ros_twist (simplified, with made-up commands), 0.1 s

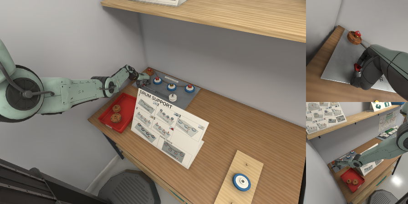R 730 295 6, 0 0 -100, 97 -25 0, 13, tips 22 33 129, 23 78 130, 8 52 89, -13 49 80. Base. Camera 123 -403 855, 45 47 -76, 62 -77 -10

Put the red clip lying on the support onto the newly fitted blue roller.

twist: {linear: {x: 0.002, y: -0.004, z: 0.006}, angular: {x: 0.00, y: 0.00, z: 0.00}}
gripper: {position: 0.013}
thumb: {thumb_x: -0.001, thumb_y: 0.017, thumb_z: -0.004}
index: {index_x: -0.001, index_y: -0.010, index_z: -0.014}
middle: {middle_x: 0.000, middle_y: 0.000, middle_z: -0.021}
ring: {ring_x: 0.000, ring_y: 0.000, ring_z: -0.026}
cmd_vel: {linear: {x: 0.000, y: 0.000}, angular: {z: 0.00}}
